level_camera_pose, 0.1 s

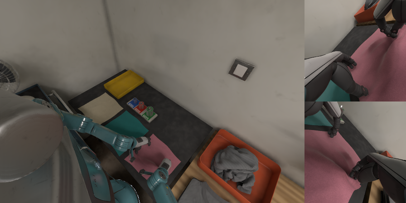R 76 882 233, 1 100 1, 56 -1 83, 0, tips 14 58 117, 22 47 122, 3 52 124. L -51 877 357, 0 100 0, -79 0 -62, 76, tips 15 -1 124, 22 -92 126, 4 -92 125. Base. Camera 903, 1 76 65, 100 -1 0
R519721308501600501556499583000t500500500i500500500m500500500 L487719339500600500421500438076t500500500i500500500m500500500 B500500500

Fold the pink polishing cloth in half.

R519718308500600500558500581003t501478506i501512503m501507501
